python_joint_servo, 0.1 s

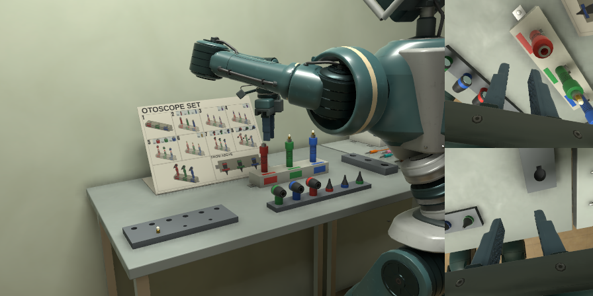R joints 83 63 -78 131 -89 97 -112, 337 -227 953, 0 0 -100, 1 -100 0, 40. L joints 107 34 -106 101 -77 81 -79, 459 130 969, 1 0 -100, 62 -79 1, 26. Torso joints 370. Base. Camera -587 796 1248, 87 -42 -24, -44 -89 -5
right.servo_j([1.443, 1.094, -1.365, 2.290, -1.552, 1.685, -1.956])
right.gripper.move(0.040)
left.servo_j([1.868, 0.600, -1.852, 1.756, -1.352, 1.414, -1.373])
left.gripper.move(0.026)
torso.move(0.370)
base.move(0.000, 0.000, 0.000)

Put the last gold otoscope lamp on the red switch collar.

right.servo_j([1.444, 1.093, -1.364, 2.290, -1.552, 1.686, -1.955])
left.servo_j([1.869, 0.770, -1.877, 1.877, -1.396, 1.416, -1.418])
